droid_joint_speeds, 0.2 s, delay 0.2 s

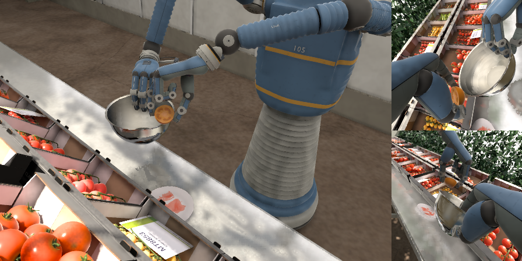R joints 126 23 -18 102 -66 64 20, 762 -414 1028, 51 29 -81, 70 40 59, 0, tips 26 62 197, 36 86 199, 7 84 198, -22 91 193. L joints 108 -6 61 56 -84 -25 3, 892 -232 1137, 44 1 -90, -45 87 -21, 36, tips 26 -32 198, 27 -116 200, 11 -72 101, -18 -68 90. Torso joints 342. Camera 1615 334 1731, -69 -42 -59, -54 84 3

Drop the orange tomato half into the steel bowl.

[0.00, -0.08, 0.09, 0.06, 0.14, -0.04, -0.08, 1.00, 0.000, 0.000, 0.000, 0.000, 0.000, 0.000, 0.000, 0.000, 0.000, 0.000, 0.000, 0.000, -0.26, -0.22, -0.13, -0.26, 0.03, 0.18, 0.02, 0.87, 0.000, 0.000, 0.000, 0.000, 0.000, 0.000, 0.000, 0.000, 0.000, 0.000, 0.000, 0.000, 0.000]
